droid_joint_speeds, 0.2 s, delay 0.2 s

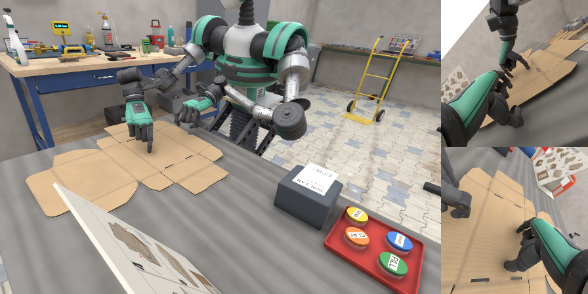R joints 53 14 -41 83 58 -79 -32, 536 21 16, 1 -2 -100, 28 96 -1, 51, tips 11 4 124, 11 96 124, 6 44 71, -10 40 63, -21 40 57. L joints 55 36 -89 138 -14 -103 87, 383 33 31, 42 2 -91, -91 -3 -42, 31, tips 15 -16 109, 15 -80 110, 6 -43 75, -10 -40 66, -21 -39 60. Torso joints 238. Base. Camera 871 670 409, -64 -59 -49, -70 71 7

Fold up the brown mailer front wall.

[0.00, 0.00, 0.00, 0.00, 0.00, 0.00, -0.01, 0.48, 0.000, -0.005, 0.003, -0.004, 0.006, 0.003, 0.000, 0.000, 0.000, 0.000, 0.000, 0.000, 0.000, 0.000, 0.000, -0.01, 0.01, 0.00, 0.00, -0.01, 0.01, 0.00, 0.66, 0.000, 0.000, 0.000, 0.000, 0.000, 0.000, 0.000, 0.000, 0.000, 0.000, 0.000, 0.000, 0.000, 0.000, 0.000, 0.000, 0.000, 0.000, 0.00]
